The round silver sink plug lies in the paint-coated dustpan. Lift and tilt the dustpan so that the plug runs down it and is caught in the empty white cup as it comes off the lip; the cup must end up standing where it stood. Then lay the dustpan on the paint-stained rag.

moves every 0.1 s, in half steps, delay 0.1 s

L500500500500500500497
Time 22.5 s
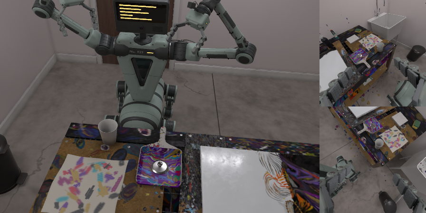C541 R430630504524590464420498441116e371632571 L529638497448561440422494562116e614666540

R501506496498500499500 L499506496502498499500
R505518488495500497500 L497514490506496498490
R510536476491498492500 L494530479510494497500
R515554465488498487500 L490544465513490494481
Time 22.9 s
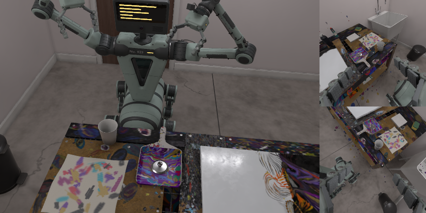C541 R431633502526589461420497441116e370633571 L528640495450563441421493560116e614666540

R517570458483498486500 L488558458519484493500
R518578453481498485500 L487564454521482492484
R519580451479498483500e461560509 L486566450520482490500
R519580451478498481500e464560512 L483566449520482490487
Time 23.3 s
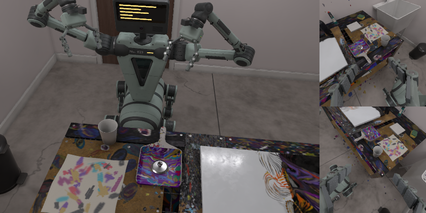C541 R435649492535580451420499440116e362644571 L526653486460574446414490549088e611666535

R519582451480498481500e467560509 L484566451518480491500
R519582449480498481500e471560506 L484566451518480491487
R517582449479496483500e475558507 L485566448518480491500
R515584452479498483500 L483566447518480489487
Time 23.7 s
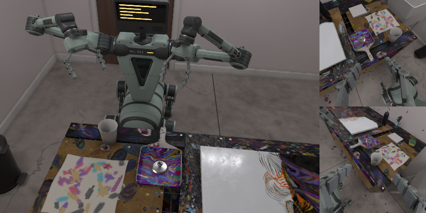C541 R439666481546566440421500438116e355657572 L522668474474584453407490535070e605666527

R515584452478498481500 L483566447516480489500
R515584450478498481500 L481566447516478489496
R513580452479498483500 L483564449516478489500
R513574459481498485500 L482558453512482490500
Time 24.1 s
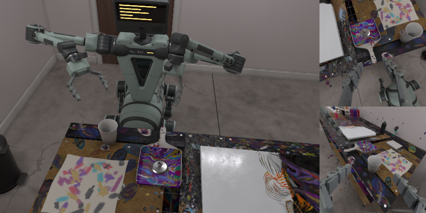C541 R443685471555549432422500437116e351668573 L518683463488592462402495518060e595666518

R510558468484498488500e498518492 L487546462508486491500
R507540479490500493500 L490530474507490494500
R503522489494500495500 L494516487503494497500
L499506496
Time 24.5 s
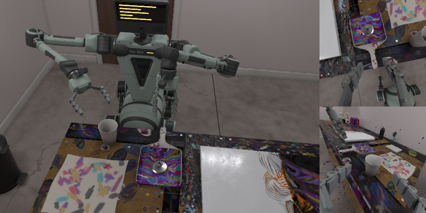C541 R445696465559537428423500436116e350673571 L516691455497595468400500508060e587667511

R499502498
hold
hold
R503506495 L499506498
R507514490 L498516494500500500497
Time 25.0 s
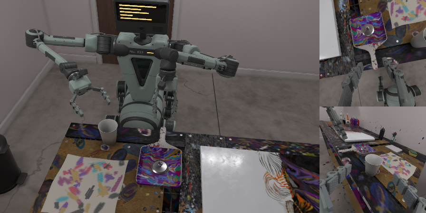C541 R445696464559537428423500436116e350674570 L516692455498594467400500508060e587668511

R514528477 L501536487
R524540462500500500492 L499554482500500500489e508520500
R536542452 L498566480e508522500
R541534449500500500479 L499572482500500500485
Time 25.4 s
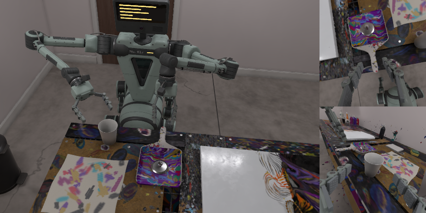C541 R448702459559537428423500436116e353673563 L515699452498594467400500507060e587671510

R537522454 L498564486
R531512462500500500480 L499550490
R523504472 L499536496
R517500480 L500526500
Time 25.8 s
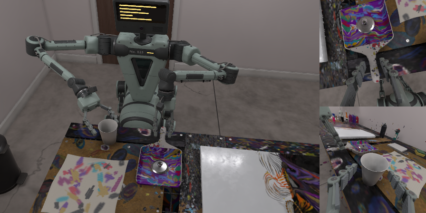C541 R456708449559537429423500436088e358673550 L515713449498594467400500507045e588676510

R509500487 L500516500
hold
L500500500
R501498502500500500481 L500500500498500501468
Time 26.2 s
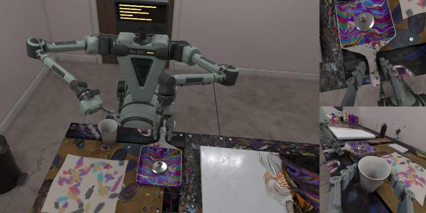C541 R459708446559537429423500436088e360674547 L515717449498594467400500507045e589678510

hold
R500500500
hold
hold
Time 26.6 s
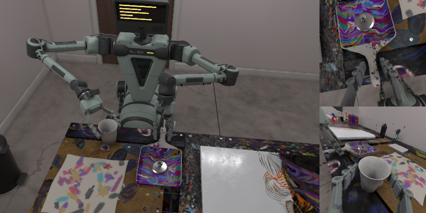C541 R459708446559537429423500436079e360674547 L515717449498594466400500507043e589678510

hold
hold
hold
hold
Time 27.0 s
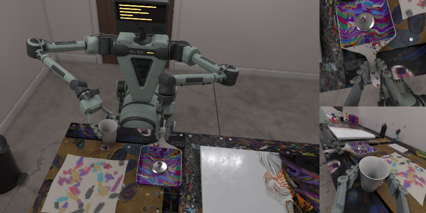C541 R459708446559537429423500436071e360674547 L515717449498594466400500507023e589678510

hold
R500500500 L502486499502502499500
R500498500499502498500 L504472499502504499500
R500492500e499496502 L512452497500510500500
R500486500 L522440496502518499500
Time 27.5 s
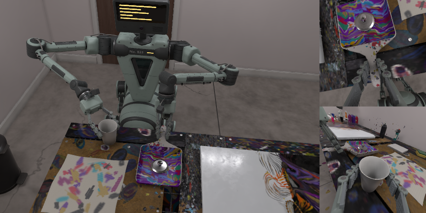C541 R459708446559537428423500436070e360674547 L516714449497595468400500509023e589677510

R500482500498500501500 L536442496504524501500
R500486500 L544452495504528499500
R500490500 L546464495503526497500
R500492500 L544470495503524497500
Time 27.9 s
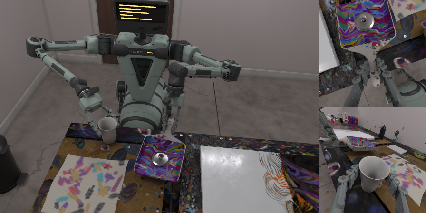C541 R459705446559536428423500437070e360672547 L523703448492596472404499527023e592674512

L533480499504518499500
R500498500 L523488500502512499500
L512496499499506498500
L504498499
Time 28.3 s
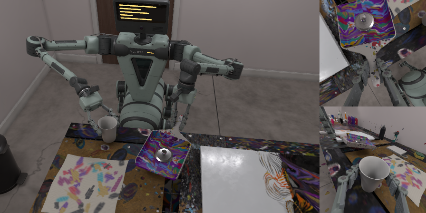C541 R459704446559536428423500437070e360671547 L530698447489597477409499540023e594673515

hold
hold
L510494499500506500500
L522490498502512499500
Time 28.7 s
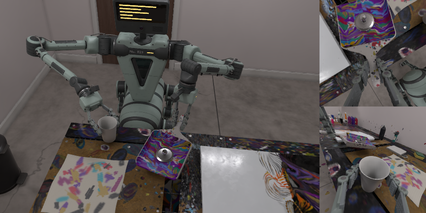C541 R459703446559536428423500437070e360671547 L531698447490597477409500541023e594673515

L540484495504520499500
R502500499 L553480495505526496500
R508498500 L560478493507530494500
R516498499 L564478492507532494500e502476506
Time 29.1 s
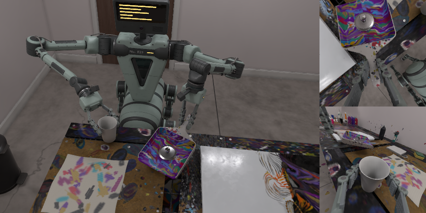C541 R459704446559536428423500437070e360672547 L539695446488598482416499554023e596672516

R525500501 L564478490506534492500e501464512
R534500501500498500500 L564478490506534492500e497458511
R538500502 L559478489505532490500e489454505
R544500500 L559478487505532490500e485456504
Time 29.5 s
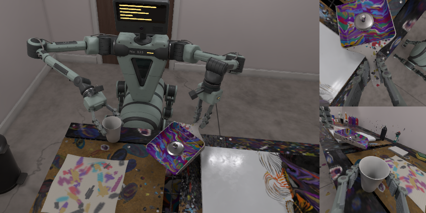C541 R464703446559536428423500436070e362673544 L553690444490599492433499574023e595666518

R548498501 L554478486505532488500e480460502
R551498502500498500500 L552478485503532489500e475458499
R553500503 L546476487502534487500e471464494
R554500501 L542474486504532486500e466472489
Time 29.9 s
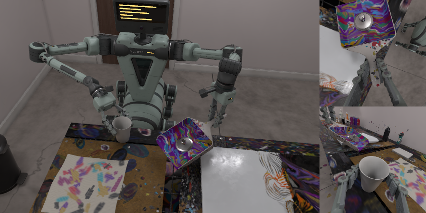C541 R474703446560536429423500436070e367674537 L565686442497600499453499588023e590656518

R556500500 L537474485504532486500e461472486
R556500500500498500500 L533474484502532485500e463476488
R559500502 L527470486501532483500
R559500502e541502463 L521468486501532483500
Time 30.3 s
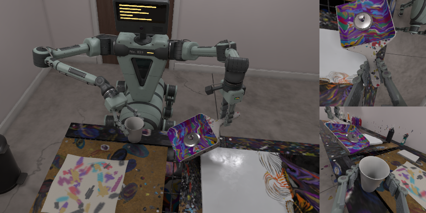C541 R487703446560537429424500435070e374675528 L574680438508600502476500597023e582651515

R557500502e539498468 L513470486501532483500
R554498501 L509468487499530484500
R552500502500498500500 L502466487499530482500
R552502502 L496462487497530482500
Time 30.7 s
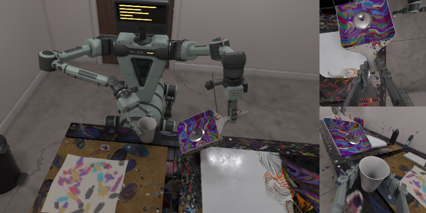C541 R500703447560537429424500435070e384676521 L578673435521598500500500600023e574647513

R550504500 L488462487496530480500
R549504503e537502477 L482460489496528480500
R544504502 L474458491494528481500
R542504500 L468456490493528481500
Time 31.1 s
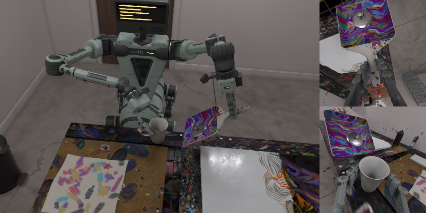C541 R511704447561537430425500434070e392677515 L576665433535593492523500597023e569643514

R538506502500498500500 L462454490493528481500
R534504501 L453452489493528481500
R530504502 L447450490490526480500
R525504501 L443450489488524481500
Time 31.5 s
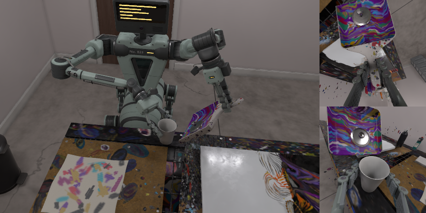C541 R520705447562537430425500434070e400678511 L567655430546586478544500590023e566638516

R519504501e517500493 L438452489488524481500
R515504500e515494496 L438454489489522482500
R511502501e510498497 L450462492490516486500
L465474493491512490500
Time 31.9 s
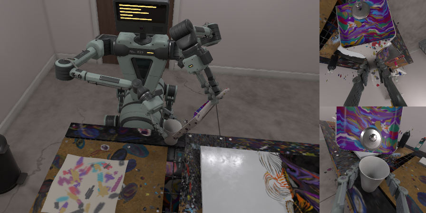C541 R524706447562537430425500434070e404679509 L554644428553576462559500581023e561633518

L482488497
R500500500
L500500500
hold
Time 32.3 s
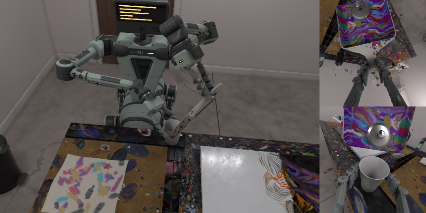C541 R525706447562537430425500434070e404679509 L549641427554571456563500577023e558632519

L499498502500502500500
L495496504499502498500
L490494509496500495500
L480492516493500490500
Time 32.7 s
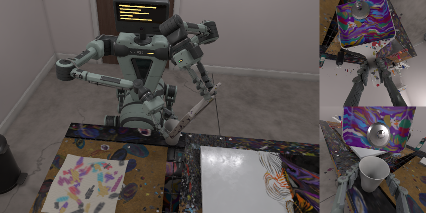C541 R525706447562537430425500434070e404679509 L549640427555571455564500577023e559632519

R498500499 L473490522490500486500
R497500497 L468490528487500485500
R497502497 L465490529487500483500
R498500499 L463492531487498483500
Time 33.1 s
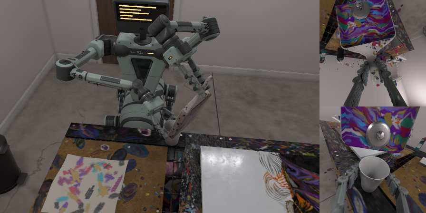C541 R524706447562537430425500434070e404679509 L542639432562559449564500577023e560629522

R498500499 L461494532485498484500e490478515
L461498532484500482500
L463498531486500481500
L464502527489500484500e475482515
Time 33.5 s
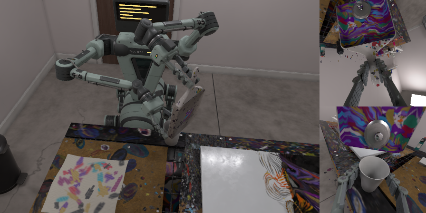C541 R524706446562537430425500434070e404679509 L534638439570543443564500577023e558625526

L469502523490500486500e471476523
L478502519491500490500e478482517
L487502512494500493500
R502500499 L495502506
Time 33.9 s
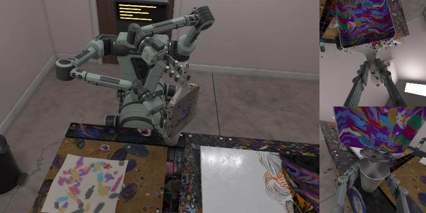C541 R524706446562537430425500434071e404679509 L528638444573532440564500577023e553621530

hold
hold
hold
R492498500 L508498491503496503500
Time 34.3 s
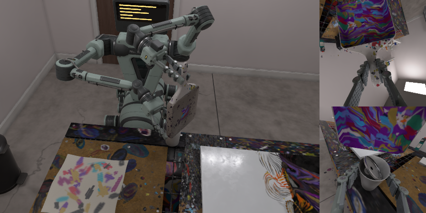C541 R524706446562537430425500434072e404679509 L528638444573531440564500577023e553620530

R484496501 L520496484506492507500
R473492500502500499500 L535500475510490514500
R465490500 L547504470514486519500
R461490501502500501500 L553510468515484523500
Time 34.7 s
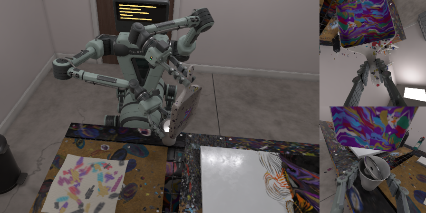C541 R520705446562537431425501434072e401678511 L533638440574541447558499581023e553622528

R459492501e468478520 L552518470515484525500
R458492500501500502500e468480520 L551522475515482525500
R456492500501502502500 L550526479514482525500
R454492499502502501500 L545532483512482526500
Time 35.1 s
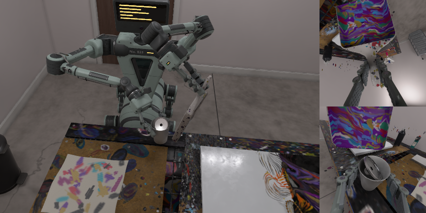C541 R511703446561538431425500434073e393675515 L545642434570561464547499588023e553627522

R456496500 L544536485512480528500
R456496500502500501500 L540538488510480528500
R454494499e470484525 L536540494510480526500
R452494499501502502500e468480528 L532542497508480527500
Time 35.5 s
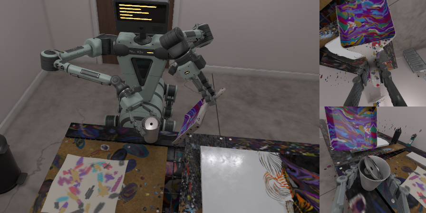C541 R500702446560540431425501434073e386674520 L555651431559578480533500594023e552633516

R450496500503502503500e468486528 L527544499508480527500
R450496500e467488530 L521546502506478527500
R450498500e468488532 L514546504506478527500
R450498500501500502500 L506546507503478526500
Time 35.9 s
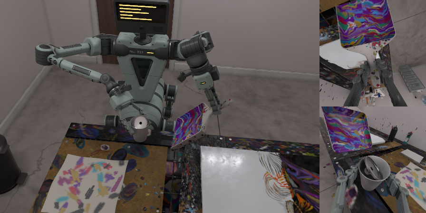C541 R489701446559541431424500435073e378670526 L560661431544590493517500599023e553640511

R450498500502500501500 L498548507503478526500
R450498500502502501500 L492550509502476529500
R450502500 L482550511500476529500
R450504500e477494529 L472548512500476527500
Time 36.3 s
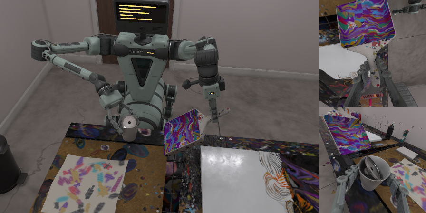C541 R478701446558543431424501435073e372669533 L559672433525597500499500600023e559645509

R452502499502500501500 L461548509499476525500
R454504501 L450548506497474526500
R456508500501502502500 L438546503495474526500
R458510500 L423544499495474526500
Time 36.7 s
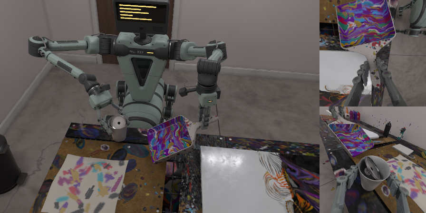C541 R468702446558544431424501436073e366668540 L550683434505600501480500598023e570649510

R465512500 L412540496495474524500
R471514500 L405536490493476521500
R477514500 L402532485493476519500
R484514501 L399528481492478517500e477508486
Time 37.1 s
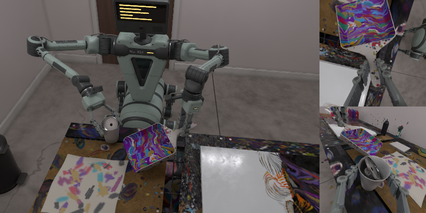C541 R460705446557544431423500436073e362670544 L530692433489599496461500592023e574654509

R489514499 L398526477492482515500e466506485
R496510499 L399522473493484512500e453508480
R498506501500500500529 L399520469493484512500
R500502500 L401520466493484510500
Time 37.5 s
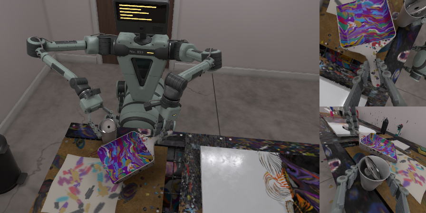C541 R458708446557544431423500436073e361672546 L508697428480597489448499586023e566656505

L402522464492486509500
L403522459493488506500
L407526458493488506500
L414534460493490506500
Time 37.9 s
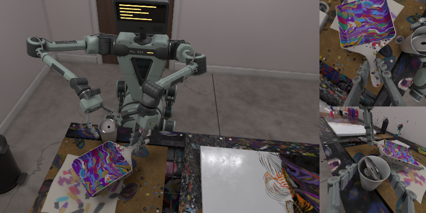C541 R458708446557544431423500436098e361672546 L486702419476596483439499580023e549660500

L427542463495494504500
L450546473496496501500
L472544483496498501500
L489536491
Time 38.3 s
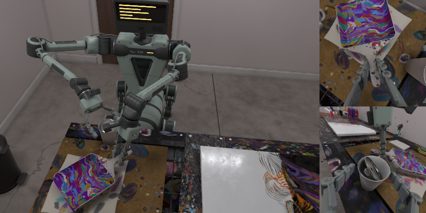C541 R458708446557544431423500436102e361672546 L472712413475595480435499576023e530667499

L496526495
L499512498
L502504501
hold
